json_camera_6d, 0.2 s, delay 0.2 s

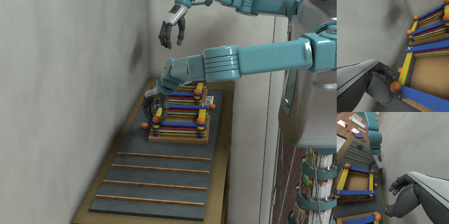R 19 -249 1906, 0 91 41, -73 28 -62, 38, tips 15 20 124, 24 73 125, 6 74 125. L -39 19 1775, 1 91 41, 72 28 -64, 36, tips 15 -21 124, 24 -72 126, 7 -72 125. Base. Camera 834, -1 -91 -41
{"right": {"position": [0.019, -0.249, 1.906], "rotation": [0.683, 0.298, -0.667, -0.731, 0.280, -0.622], "gripper": 0.038, "thumb": [0.015, 0.020, 0.124], "index": [0.024, 0.073, 0.125], "middle": [0.006, 0.074, 0.125]}, "left": {"position": [-0.039, 0.019, 1.775], "rotation": [0.693, -0.299, 0.656, 0.721, 0.277, -0.635], "gripper": 0.036, "thumb": [0.015, -0.021, 0.124], "index": [0.024, -0.072, 0.126], "middle": [0.007, -0.072, 0.125]}, "base": [0.000, 0.000, 0.000]}

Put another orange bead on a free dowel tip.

{"right": {"position": [0.002, -0.206, 1.897], "rotation": [0.705, 0.288, -0.648, -0.709, 0.289, -0.644], "gripper": 0.039, "thumb": [0.015, 0.019, 0.124], "index": [0.024, 0.074, 0.125], "middle": [0.006, 0.074, 0.125]}, "left": {"position": [-0.044, -0.001, 1.740], "rotation": [0.741, -0.278, 0.611, 0.671, 0.298, -0.679], "gripper": 0.036, "thumb": [0.015, -0.021, 0.124], "index": [0.024, -0.072, 0.125], "middle": [0.006, -0.072, 0.125]}, "base": [0.000, 0.000, 0.000]}
